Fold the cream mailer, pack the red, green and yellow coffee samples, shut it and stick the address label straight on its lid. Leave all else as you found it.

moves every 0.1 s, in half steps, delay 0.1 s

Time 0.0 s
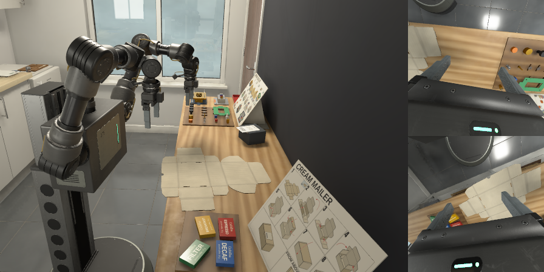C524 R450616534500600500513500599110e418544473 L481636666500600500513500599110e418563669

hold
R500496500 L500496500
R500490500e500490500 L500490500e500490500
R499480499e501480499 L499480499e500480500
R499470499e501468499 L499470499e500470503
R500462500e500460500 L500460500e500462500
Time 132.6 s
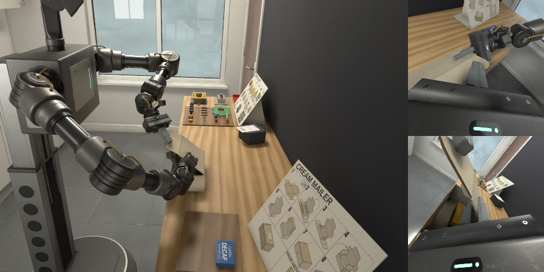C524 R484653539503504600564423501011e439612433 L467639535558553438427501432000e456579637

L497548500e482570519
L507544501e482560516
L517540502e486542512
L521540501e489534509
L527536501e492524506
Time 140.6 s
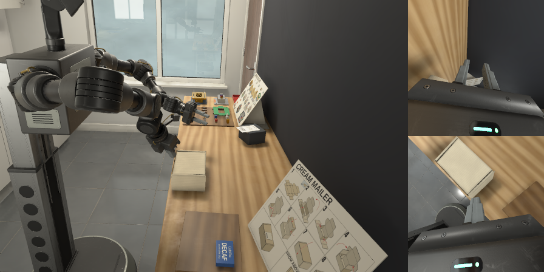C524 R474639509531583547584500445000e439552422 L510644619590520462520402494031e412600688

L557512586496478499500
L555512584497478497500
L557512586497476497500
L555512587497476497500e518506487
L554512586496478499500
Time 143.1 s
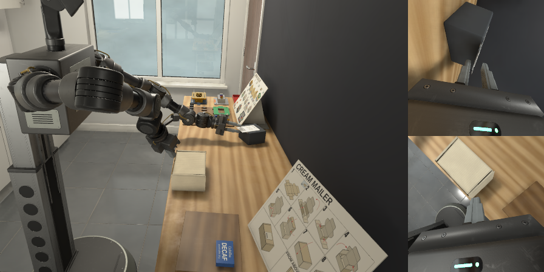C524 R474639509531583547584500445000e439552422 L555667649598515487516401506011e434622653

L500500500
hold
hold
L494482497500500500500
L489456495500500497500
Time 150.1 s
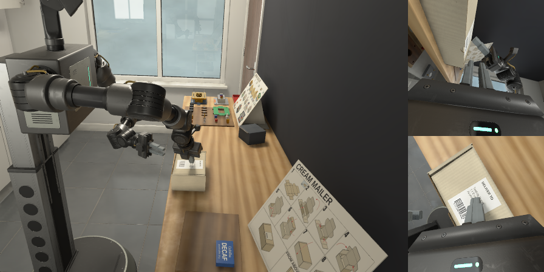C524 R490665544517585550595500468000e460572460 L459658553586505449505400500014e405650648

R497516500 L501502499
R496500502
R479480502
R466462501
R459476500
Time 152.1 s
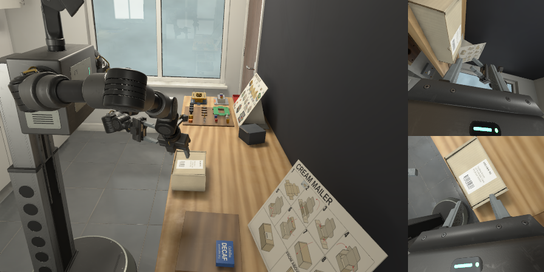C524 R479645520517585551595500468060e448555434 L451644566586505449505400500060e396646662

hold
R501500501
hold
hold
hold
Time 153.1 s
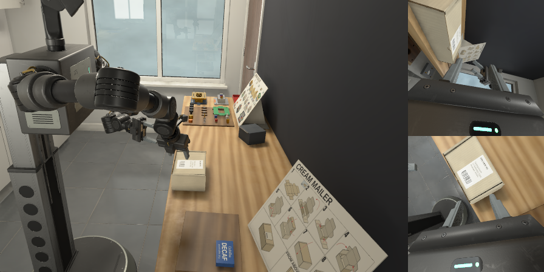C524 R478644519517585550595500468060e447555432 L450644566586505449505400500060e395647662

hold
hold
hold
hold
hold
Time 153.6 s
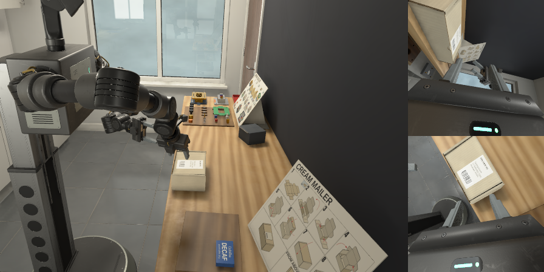C524 R478644519517585550595500468060e447555432 L450644566586505449505400500060e395647662

hold
hold
hold
hold
hold
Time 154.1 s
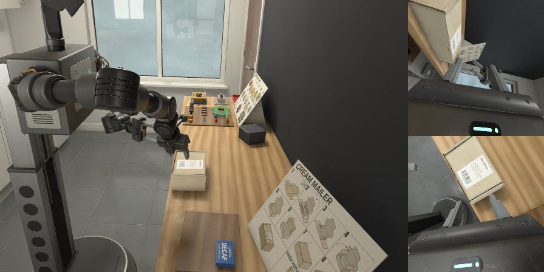C524 R478644518517585550595500468060e447555432 L450644566586505449505400500060e395647662

done
